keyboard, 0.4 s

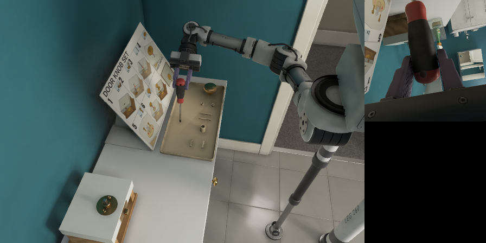R -16 744 801, -19 37 -91, 98 1 -20, 33. Base. Camera 926, -1 76 65, 100 1 0

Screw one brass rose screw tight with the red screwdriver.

> f1 w1 i5 l1 x2
